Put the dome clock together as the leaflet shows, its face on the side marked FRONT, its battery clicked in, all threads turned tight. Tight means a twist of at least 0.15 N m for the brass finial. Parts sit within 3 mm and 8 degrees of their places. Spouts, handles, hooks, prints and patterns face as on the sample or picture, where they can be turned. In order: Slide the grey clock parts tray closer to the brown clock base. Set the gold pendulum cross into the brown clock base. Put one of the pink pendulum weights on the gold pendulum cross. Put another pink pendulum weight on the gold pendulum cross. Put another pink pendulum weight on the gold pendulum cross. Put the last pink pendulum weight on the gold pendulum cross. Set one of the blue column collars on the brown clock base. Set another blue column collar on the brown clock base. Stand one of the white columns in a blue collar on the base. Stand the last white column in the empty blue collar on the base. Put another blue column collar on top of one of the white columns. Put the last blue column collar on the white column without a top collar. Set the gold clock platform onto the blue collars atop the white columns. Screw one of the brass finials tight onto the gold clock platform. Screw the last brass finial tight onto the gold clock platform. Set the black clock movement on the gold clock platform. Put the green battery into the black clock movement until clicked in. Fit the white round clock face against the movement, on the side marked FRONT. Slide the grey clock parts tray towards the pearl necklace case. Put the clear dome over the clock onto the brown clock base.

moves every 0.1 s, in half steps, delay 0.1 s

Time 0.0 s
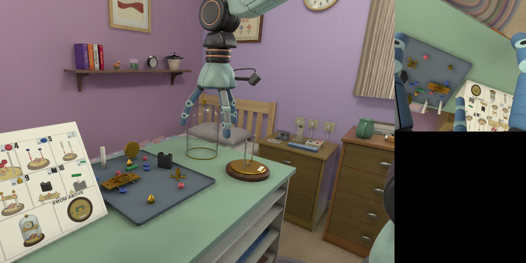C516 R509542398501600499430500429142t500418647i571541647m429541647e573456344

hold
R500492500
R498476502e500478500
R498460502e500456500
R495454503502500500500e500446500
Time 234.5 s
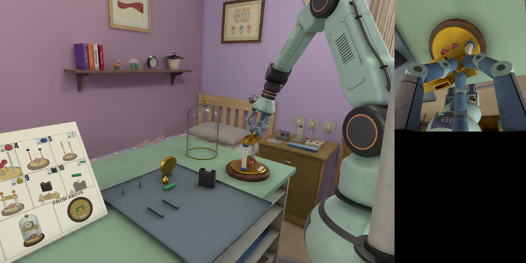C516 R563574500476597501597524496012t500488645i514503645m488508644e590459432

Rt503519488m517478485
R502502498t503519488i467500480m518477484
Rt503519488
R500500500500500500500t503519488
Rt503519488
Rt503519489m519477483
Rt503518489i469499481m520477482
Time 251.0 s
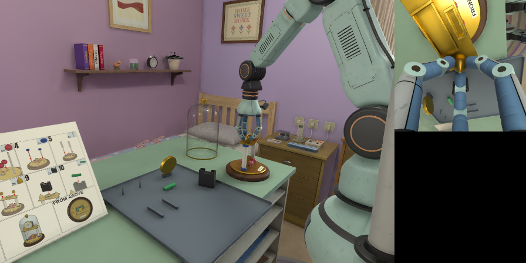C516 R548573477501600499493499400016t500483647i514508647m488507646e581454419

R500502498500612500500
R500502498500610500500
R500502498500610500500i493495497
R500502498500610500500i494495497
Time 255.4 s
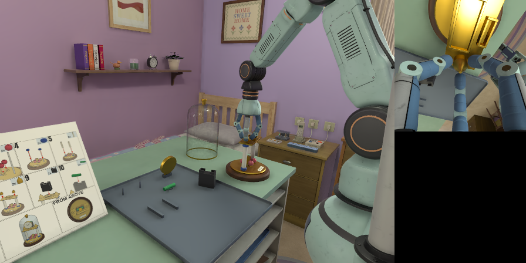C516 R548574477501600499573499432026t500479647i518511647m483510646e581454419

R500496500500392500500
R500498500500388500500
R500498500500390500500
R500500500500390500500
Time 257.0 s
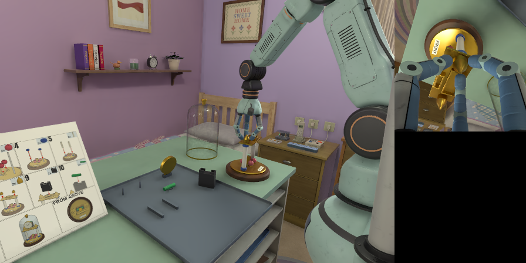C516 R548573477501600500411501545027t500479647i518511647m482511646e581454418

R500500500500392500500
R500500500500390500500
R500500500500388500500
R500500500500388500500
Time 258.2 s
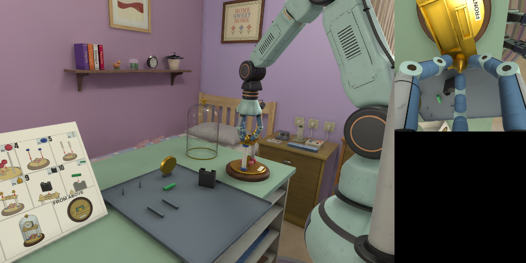C516 R548573477501600500526499403027t500479647i518511647m482511646e581454419

hold
Rt500504500i497498500m503498500
Rt500505500i496497500m504498500
Rt500505500m504498500
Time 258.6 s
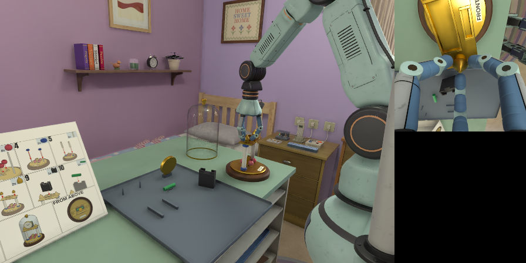C516 R548574477501600500527499404024t500480647i517510647m483510647e581454419

Rt500505500i496497500m504497500
Rt500500499i500499500m504497500
Rt500499499m504497500
Rt500502499i498499499m501500500
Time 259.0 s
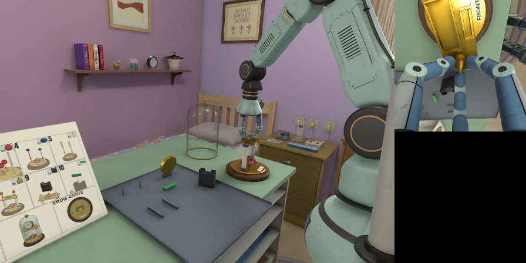C516 R548573477501600500526499404018t500482647i515509647m487507647e581454419

Rt500509497i491495496m507497496
R500500500500502500500m507496496
R500500500500538500500
R500502500500582500500t500506498
R500502500500604500500
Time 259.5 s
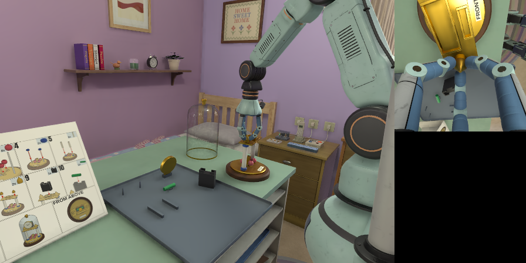C516 R548573477501600500515500401014t500484647i514508647m488507646e581454419

R500502498500608500500
R500502498500610500500
R500502498500610500500t500507497m506497497
R500504498500610500500
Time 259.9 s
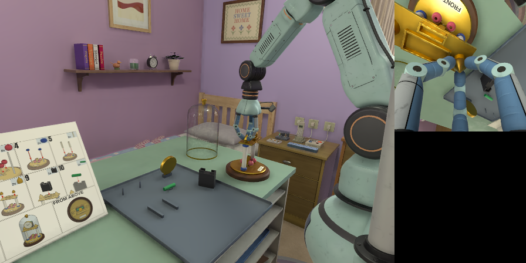C516 R548573477501600500439500421014t500484647i513508646m488506646e581454419

R500504498500610500500i494496497
R500502498500610500500
R501502496500610502500
R501502496500612502500
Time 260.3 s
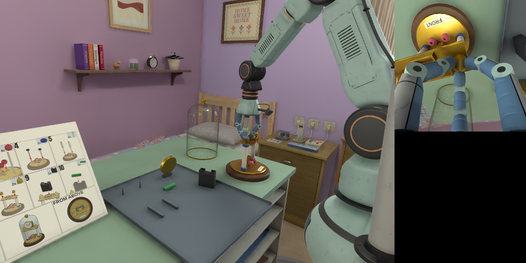C516 R548573478501600500400501503014t500484647i513508646m488506646e581454419

R501502496498610500500
R498504498498612500500
R498504498500610500500
R498502498500608500500
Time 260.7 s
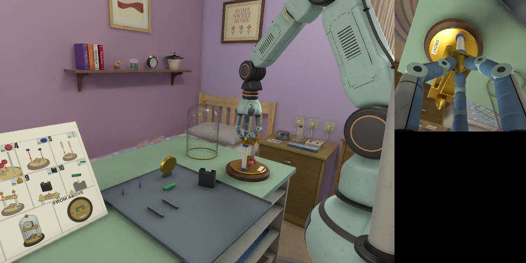C516 R549573478501600499435501576014t500485646i513508646m487507646e581454419

R498502498500610500500
R498504498500610502500
R498504498500610502500
R498502498500612500500
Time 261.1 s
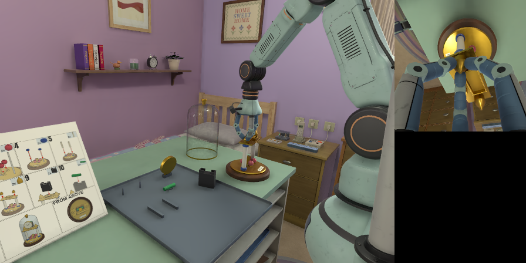C516 R549573478501600499513501599014t500485646i513508646m488508646e581454419

R498502498500610500500
R498504500500610500500
R498504500500610500500
R498502500500610500500
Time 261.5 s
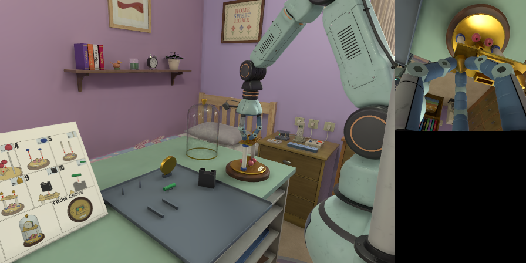C516 R549573477501600499582500557014t500486646i513508646m488508646e581454419

R498502500502610500500
R498502500502612500500
R498502500500610500500
R500502500500610500500
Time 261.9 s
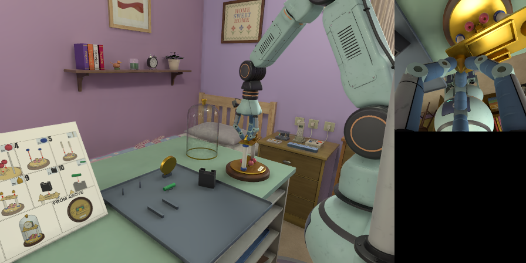C516 R548573477501600500599499488014t500486646i514508647m488508646e581454419

R500502500500606500500i493497497
R500502498500572500500
R500502498500530500500
hold
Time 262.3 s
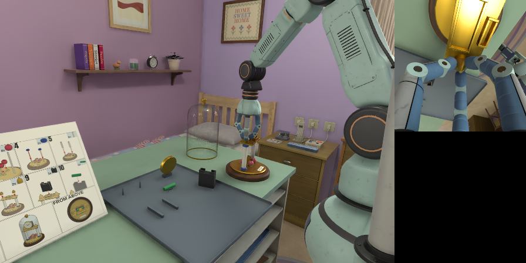C516 R548573477501600499567499425014t500485646i514508647m488507646e581454419

hold
Rt500505498i494498498m505496498
Rt500502499i497499499m502499499
Rt500499500i501500500m499500500
Rt500497500i502501500m497502500
Rt500496500i504503500m496503500
Rt500495500i505503500m494503500
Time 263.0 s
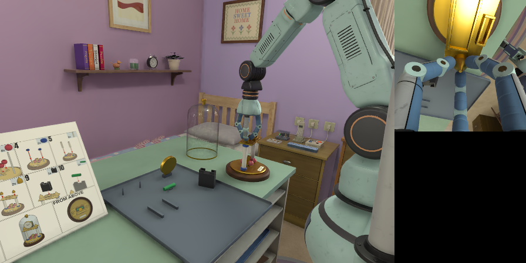C516 R548574477501600499564499423018t500483647i515509647m487508646e581454419

Rt500495500
Rt500498500i501501500
R500500502500496500500
R500500502500462500500
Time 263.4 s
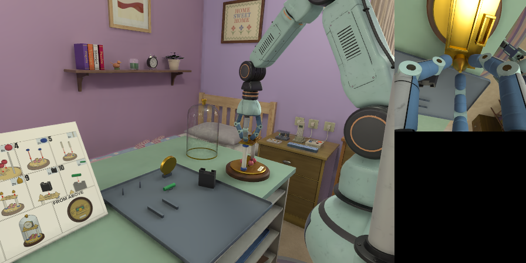C516 R548574477501600499565499424027t500478647i519511647m482511646e581455419

R500498500500418500500
R500496498500396500500
R500496500500390500500
R500498500500390500500
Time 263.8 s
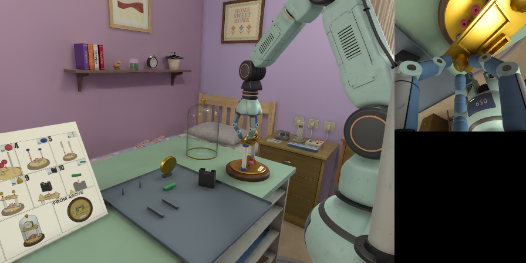C516 R548573477501600500597499474027t500478647i519511647m482511646e581454419

R500498500500390500500
R500500500500392500500
R500500500498388500500
R500500500498388500500
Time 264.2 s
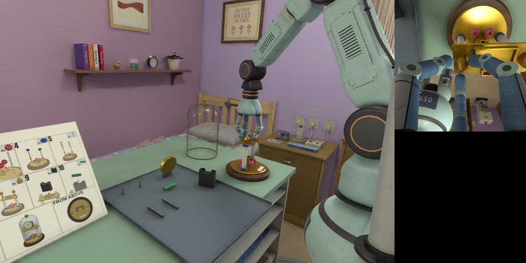C516 R548573477501600500584500554027t500478647i519511647m482511646e581454418

R500500500500388500500
R500500500500390500500
R500500500500390500500
R500500500500390500500
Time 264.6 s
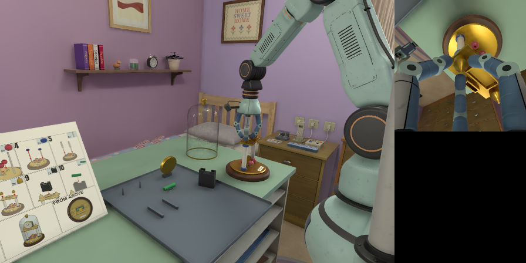C516 R548573477501600500516500599027t500478647i519511647m482511646e581454419

R500500500500388500500
R500500500500390500500
R500500500500390498500
R500500500500390498500
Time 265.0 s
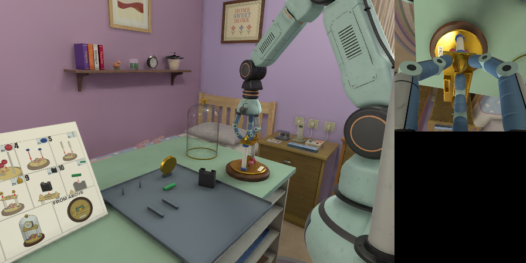C516 R548573477500600500437500578027t500478647i519511647m482511646e581454418

R500500500498390500500
R500500500498390500500
R500500500500388500500
R500500500500390500500
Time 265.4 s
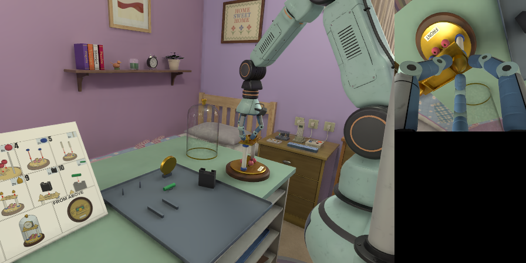C516 R548573477500600499400501505027t500478647i519511647m482511646e581454419

R500500500500392500500
R500502500500390500500
R500502500500390498500
R500502500500390498500
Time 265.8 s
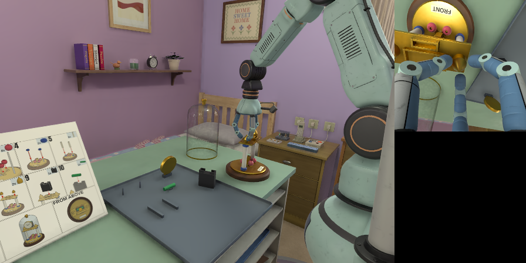C516 R548573477501600499437500422027t500478647i519511647m482511646e581454419

R500502500500390500500
R500502500500392500500
R500502500500392500500
R500502500500428500500
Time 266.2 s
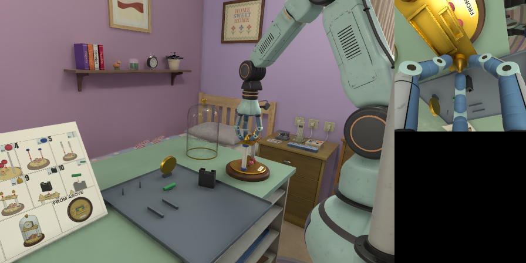C516 R548574477501600500514499401027t500478647i519511647m482511646e581454419

R500500500500472500500
R500500500500494500500
hold
hold
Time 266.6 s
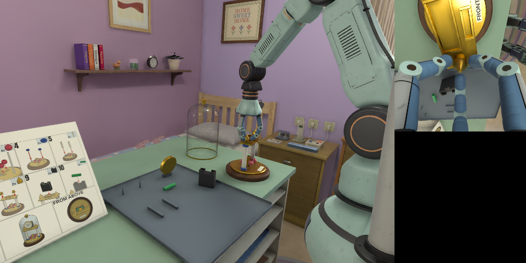C516 R548574477501600500527499404027t500478647i519511647m482511646e581454419

Rt500504500i497498500m502499500
Rt500505500i496497500m503498500
Rt500505500i496497500m503498500
Rt500505500i495497500m504498500
Rt500500499i495497500
